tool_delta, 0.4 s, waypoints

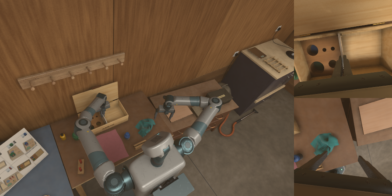R 341 1377 900, 0 100 0, 100 0 8, 128. L -193 1457 925, 0 100 0, 85 0 52, 5. Base. Camera 1537, 11 77 62, 99 -14 0

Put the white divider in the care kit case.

R500500500 L500500517500500500495 B500500500
